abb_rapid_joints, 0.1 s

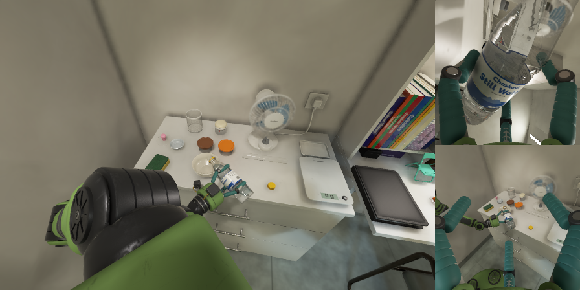R joints 32 24 -2 127 -78 76 -43, 395 -42 452, 8 99 -7, 93 -5 36, 102. L joints -40 37 -7 105 68 39 -78, 382 371 81, 99 14 0, -10 73 68, 85. Torso joints 741. Camera 97 67 662, 40 58 -71, 82 -57 0
T_ROB_R: MoveAbsJ [32.4,24.0,-1.8,127.0,-77.6,76.4,-43.2], vmax, fine, tool0;
T_ROB_R: g_MoveTo 101.9;
T_ROB_L: MoveAbsJ [-40.2,36.8,-6.6,105.3,68.4,38.7,-78.2], vmax, fine, tool0;
T_ROB_L: g_MoveTo 84.9;
Set_torso [740.7];

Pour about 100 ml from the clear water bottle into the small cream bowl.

T_ROB_R: MoveAbsJ [32.4,24.0,-1.7,127.0,-77.6,76.4,-43.3], vmax, fine, tool0;
T_ROB_L: MoveAbsJ [-40.3,36.8,-6.6,105.5,68.5,38.7,-78.3], vmax, fine, tool0;
T_ROB_L: g_MoveTo 80.1;
